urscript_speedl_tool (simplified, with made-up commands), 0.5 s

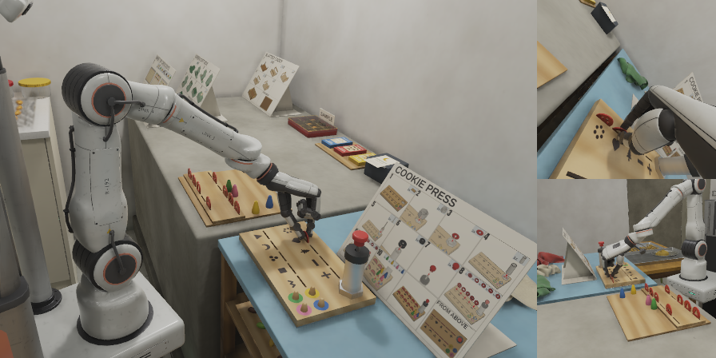R 139 652 1020, 24 93 -28, 93 -14 33, 0, tips 21 54 176, 24 78 179, 9 64 89, -14 61 79, -31 60 72. Base. Camera 1520, 2 44 90, 100 -6 0

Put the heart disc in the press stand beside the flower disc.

speedl(in_tool([0.000, 0.000, 0.000, 0.00, 0.00, 0.00]), a=5)
rq_move(230)
set_thumb([0.001, -0.024, 0.000])
set_index([-0.002, 0.013, -0.002])
set_middle([-0.002, 0.001, 0.025])
set_ring([0.001, -0.008, 0.023])
set_little([-0.001, -0.006, 0.016])
set_base([0.000, 0.000, 0.000])
